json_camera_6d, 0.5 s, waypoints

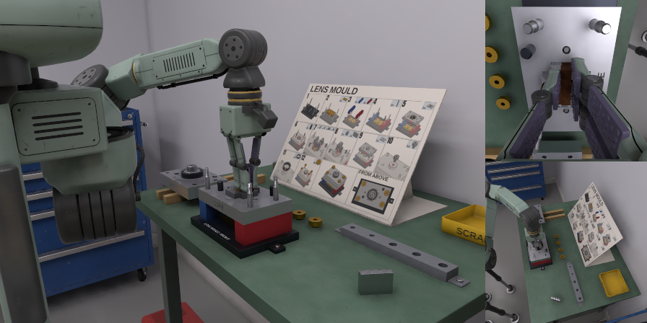R 9 36 782, 3 97 24, -84 16 -51, 11. Base. Camera 1188, -4 -97 -24
{"arm": {"position": [0.009, 0.036, 0.782], "rotation": [0.535, 0.187, -0.824, -0.844, 0.155, -0.513], "gripper": 0.011}, "base": [0.000, 0.000, 0.000]}

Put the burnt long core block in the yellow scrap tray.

{"arm": {"position": [0.031, -0.026, 0.764], "rotation": [0.535, 0.187, -0.824, -0.844, 0.157, -0.512], "gripper": 0.000}, "base": [0.000, 0.000, 0.000]}
